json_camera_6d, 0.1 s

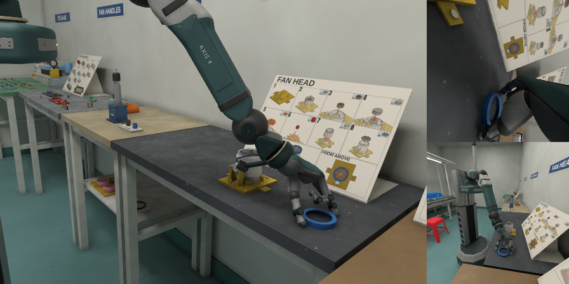R 222 154 689, 25 93 -28, 88 -10 46, 54, tips 15 -1 125, 15 94 126, 6 43 74. Base. Camera 343, 4 -96 -27
{"arm": {"position": [0.222, 0.154, 0.689], "rotation": [-0.397, 0.357, 0.845, 0.884, -0.100, 0.458], "gripper": 0.054, "thumb": [0.015, -0.001, 0.125], "index": [0.015, 0.094, 0.126], "middle": [0.006, 0.043, 0.074]}, "base": [0.000, 0.000, 0.000]}

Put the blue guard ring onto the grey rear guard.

{"arm": {"position": [0.222, 0.154, 0.689], "rotation": [-0.398, 0.356, 0.845, 0.883, -0.100, 0.458], "gripper": 0.046, "thumb": [0.015, 0.004, 0.125], "index": [0.015, 0.089, 0.126], "middle": [0.006, 0.043, 0.074]}, "base": [0.000, 0.000, 0.000]}
